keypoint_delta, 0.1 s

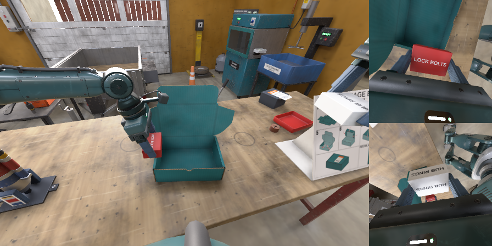R 309 143 235, -30 95 0, -4 -1 -100, 73. L -101 334 324, 25 97 2, 9 -1 -100, 79. Base. Head 4 38. Camera 485, 0 61 79, 100 0 0

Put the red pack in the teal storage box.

R500500500500499494501500505 L541520519493501503507499492 B500500500
